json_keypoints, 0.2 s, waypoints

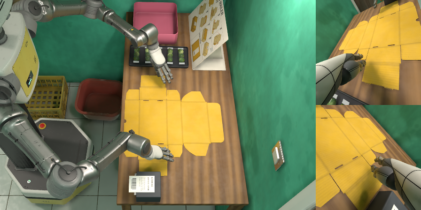R 653 -259 867, -26 -10 -96, 89 35 -28, 40, tips 30 104 101, 29 155 104, 5 165 110, -19 157 105. L 654 275 857, -13 14 -98, -67 72 19, 38, tips 30 -104 101, 28 -152 109, 5 -166 110, -19 -156 105. Base. Camera 668 -899 2418, 1 52 -85, 100 4 4
{"right": {"points": [684.9, -247.7, 982.6, 626.7, -269.8, 875.8, 679.9, -249.2, 859.1], "thumb": [30.5, 104.5, 100.7], "index": [28.7, 154.9, 104.1], "middle": [4.9, 165.4, 110.1], "ring": [-18.9, 156.6, 105.4]}, "left": {"points": [670.5, 258.7, 975.1, 634.8, 295.9, 862.9, 673.9, 254.2, 851.7], "thumb": [30.3, -104.3, 101.5], "index": [28.3, -151.9, 108.7], "middle": [4.7, -165.7, 110.1], "ring": [-18.8, -156.4, 105.5]}, "base": [0.0, 0.0, 0.000]}

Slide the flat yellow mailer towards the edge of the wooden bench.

{"right": {"points": [681.9, -247.3, 930.8, 624.2, -270.1, 823.8, 678.3, -248.9, 807.2], "thumb": [30.5, 104.4, 100.7], "index": [28.6, 155.8, 103.7], "middle": [5.0, 165.5, 110.0], "ring": [-19.2, 156.3, 105.7]}, "left": {"points": [668.2, 258.5, 923.8, 633.5, 295.7, 811.2, 672.8, 254.1, 800.4], "thumb": [30.6, -104.6, 101.6], "index": [28.5, -154.6, 105.1], "middle": [4.7, -166.1, 109.8]}, "base": [-0.1, 0.3, 0.000]}
